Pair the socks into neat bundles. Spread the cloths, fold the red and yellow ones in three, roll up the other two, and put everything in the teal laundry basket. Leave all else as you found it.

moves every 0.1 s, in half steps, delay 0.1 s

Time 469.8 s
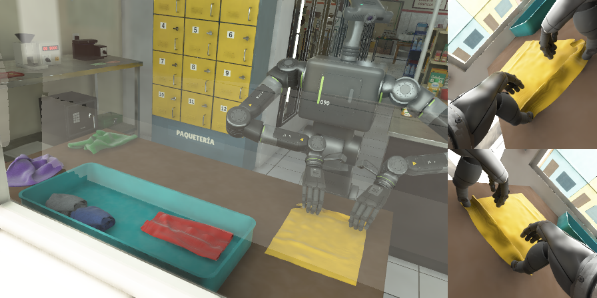C522 R596662525498599483487483402060t516511625i521586625m503585625r488586622l472588609e524607580 L628661505487598488573518566060t515489624i521414625m504414625r488414621l474416611e729599527

R505504521 L508504517
R505506521t500495500 L509504516t501505500
R504506519t500495500 L510504517t501506500l500500499
R505506518 L509504516
R503506517t500494500 L507504514t501506500
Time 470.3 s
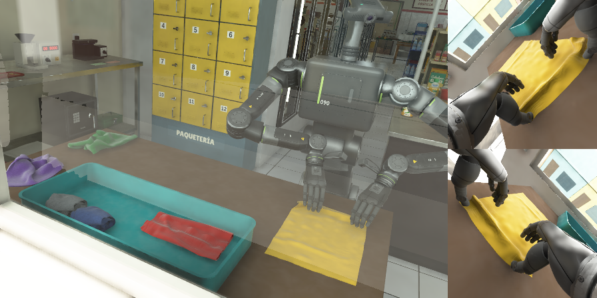C522 R597662529498599483487483402060t516510625i521586625m503585625r488586622l472588609e525609581 L631661509487598488573518566061t514490624i521414625m504414625r488414621l474418611e731598529

R501506513 L505504511l498493498
R500504510t500493500 L503504507
hold
Lt502505500
Ll500500499
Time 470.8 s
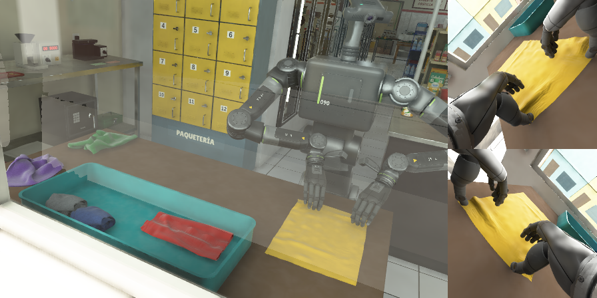C522 R598662531498599483487483402063t515508625i521586625m503585625r488586622l472588609e525610582 L632661511487598488573518566063t515492624i521414625m504414625r488414621l473416610e733597530

hold
L501504503
R497504505t500496499 L501504506l499494498
R498504506 L502504508t501503500
R499504509 L505502511
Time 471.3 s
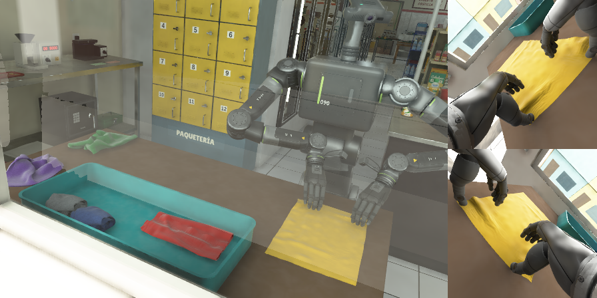C522 R598662532498599483487483402064t515507624i521586625m503585625r488586622l472588609e525610582 L632661511487598488573518566064t515493624i521414625m504414625r488414621l474418611e733597530

R499502509 L508502513
R499502509t499498500 L507504512
R499504509 L504504512t500502500
Rt499499500 L503504509
R498504506 L504504508
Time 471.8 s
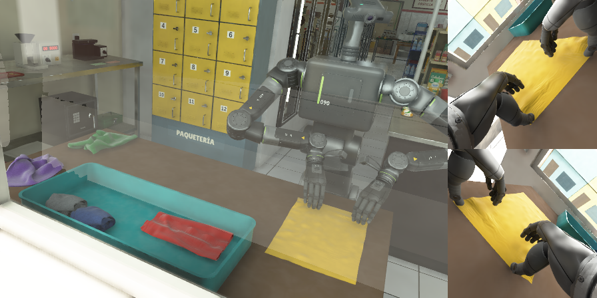C522 R599662533498598483487483402064t515507624i521586625m503585625r488586622l472588609e525611582 L634661514487598488573518566064t516493624i521414625m504414625r488414621l474416611e734596531

Rt499499501 Lt500502500
Ll499496499
Lt499502500
Ll500499500
R496502502 L497500501l499499499
R496488502t499497500 L497488501
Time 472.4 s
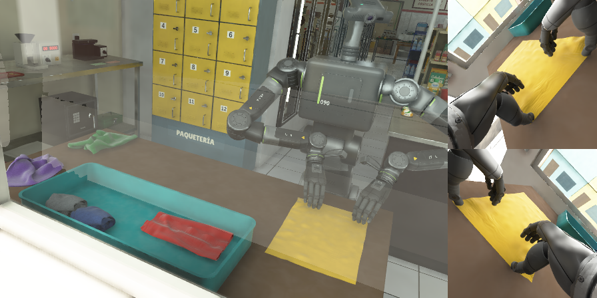C522 R599662534498599483487483402062t515509625i521586625m503585625r488586622l472588609e525611583 L635661515487598488573518566063t516492624i521414625m504414625r488414621l473414610e734596531

R496472499 L498470499
R495456497500502500500 L496456495501498498500t499500500l500500499
R493452493503504499500t500501499e497478483 L494452491t500499500
R483456479506506499500e492472483 L484456477504496498500l499494498
R473462462506506499500t501502500e487468487 L477462463506494494500t500499500
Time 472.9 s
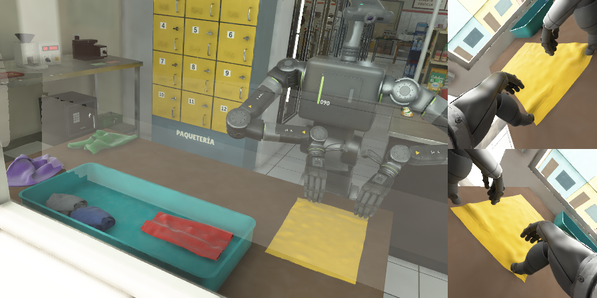C522 R598654533498599484485484402064t514506625i521586625m503585625r488586622l472588609e524608581 L634654514488599489572517567064t515493624i521414625m504414625r488414621l474419611e735593530

R460468449506508499500e482466490 L467468446506492494500t500499500
R454472440508508498500 L462472435504492493500
R450476435508508498500 L459476431504492493500l500500499
R450478435506506499500 L461478430506492494500
R454482440506506499500 L463482434505494496500
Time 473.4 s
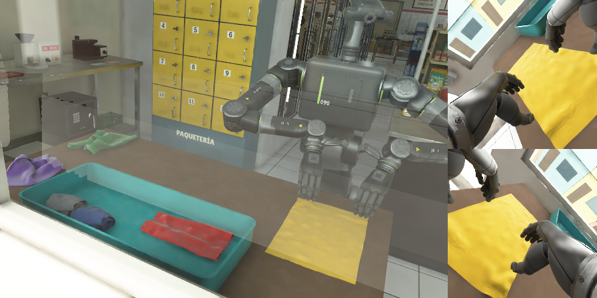C522 R588646520498600491479490403062t515508624i521586625m503585625r488586622l472588609e520600578 L627646500494600493568510573063t515492624i521414625m504414625r488414621l474416611e726596522

R459484443504508498500e493474488 L467484439502494497500l499494498
R460486444504508498500e496474488 L470486441502492497500l498493498
R461488447503506499500 L472488442502492497500
R465490452503506499500 L473490448501494498500
R469492457503506499500 L475492454501496498500l500500499
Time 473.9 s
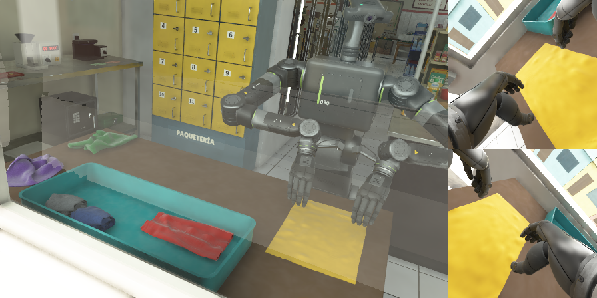C522 R578643506499600495473495404062t515508625i521586625m503585625r488586622l472588609e519593576 L619643485497600497564505577063t515492624i521414625m504414625r488414621l474416611e714599514

R476494467 L482494466501496498500
R483496479500502500500 L488496475
R491498492 L493498488500498500500l499493498
hold
hold
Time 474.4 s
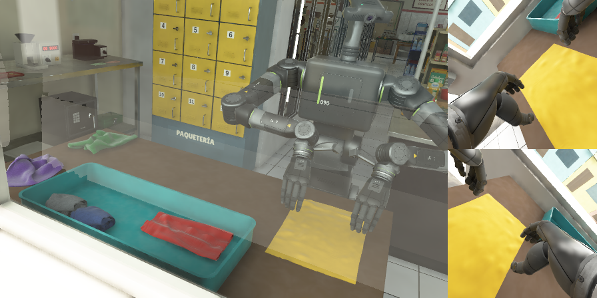C522 R572642497499600497470497405062t515508625i521586625m503585625r488586622l472588609e520592574 L614642475498600498561502579063t515492624i521414625m504414625r488414621l474419611e707600511

hold
Ll499500500
hold
R499498504 L499498504
Ll499494498e502492497
Ll499494498
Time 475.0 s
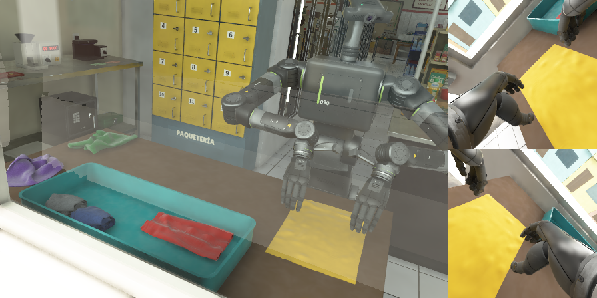C522 R572642497499600497470497405062t515508625i521586625m503585625r488586622l472588609e519592575 L614642475498600498561503579063t515492624i521414625m504414625r488414621l473418611e707600511

L501496503
hold
R497498501t500502500i500496500m501497500r500497500l501496500 L500498500t500497500i500503500m500503500r500503500
R493498488t500508500i500490500m501492500r500492500l501490500 L494498491t500491500i500508500m500508500r500508500l499502499
R488500475t500501500i500498500m500499500r500493500l500494500 L489498478500498500500t500498500i500501500m500501500r500505500
R483502462500502500500t500510499i500495500m500498500r500494500l500496500e510492485 L483502464t500489499i500505500m500502500r500505500l500505499
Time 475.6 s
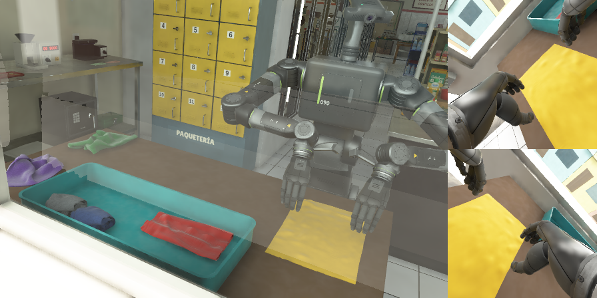C522 R571642496499600497470497405056t515511625i521581625m504582625r488583622l473583609e520592574 L614642474498600498561503579057t515489624i521418625m504418625r488418622l473416611e707599510

R478506451t500501500i500498500m500498500r500498500l500497500e512490482 L478506454500496500500t500499500i500502500m500502500r500502500l500497499
R474510449t500504500i500495500m500495500r500496500l500496500 L478512451498496499500t500496500i500505500m500505500r500505500l500501499
R475514452t500503500i500496500m500495500 L478514454498496499500t500498500i500505500m500505500l500503500
R477516455498502499500t500502500i500499500m500499500 L480516458498496499500t500497500m500505500l500504500
R479520457t501516497i500493499m500496499 L481520460499494502500t501488498i500506499l500503500
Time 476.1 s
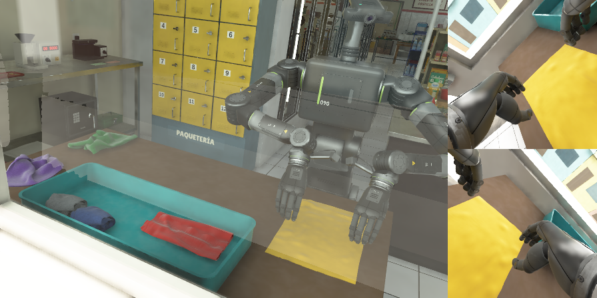C522 R566644485499600498469498405046t515516624i521576625m504578625r488576622l473577609e523591570 L609644464499600498559502581046t515483624i521423625m504422625r488424622l473419609e699601507

R481524460t500501500i500499500m500498500 L481522463t500499500i500501500l500501500
R480526465t500507499i500496500m500497500 L482524466500496500500t500493499i500504499m500502499l500501500
R482528469500502500500t499494501i500502501m500500501 L484528470498496499500t499505501i500498500m501500500l500501500
R483532472 L485532473m500500501
R487536477 L487536477497498501500m500499501
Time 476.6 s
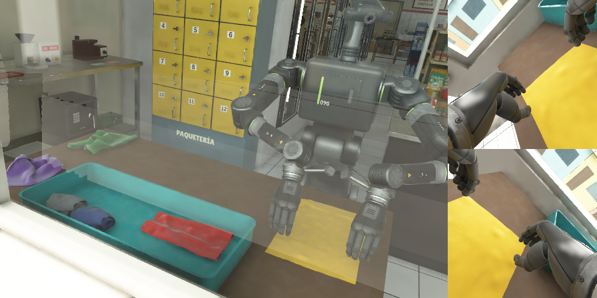C522 R561652473499600498468498405033t515525624i521572625m504574625r488575622l472576609e529593566 L604651452499600498556502583033t515476624i521429625m504427625r488425622l473423609e691604506

R490536483i500501500 L488536482
R492530490e517506492 L492530490500498500500
R494520494 L494520494
R495508497 L497508498
L499502502
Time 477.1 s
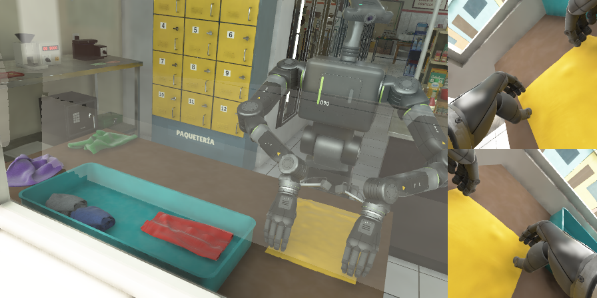C522 R558660468499600498467498405039t515520624i521574625m504574625r488575622l472576609e534595564 L601660447499600498554502584040t515480624i521426625m504426626r488425622l473423609e685606507

hold
R501496503
hold
hold
R499496502
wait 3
R501500503 L498500503
R501504503 L498504503
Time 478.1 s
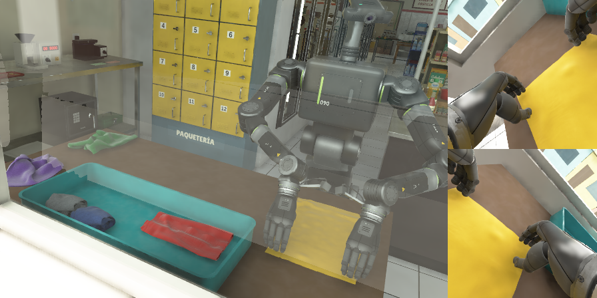C522 R558661468499600498467498406039t515520624i521574625m504574625r488575622l472576609e535596564 L601661447499600498554502584040t515480624i521426625m504426626r488425622l473423609e685607507

R501508503 L498508503
R499510502 L499510502
R498510503 L499510502
R499510504 L499510502
R499496502 L501498503
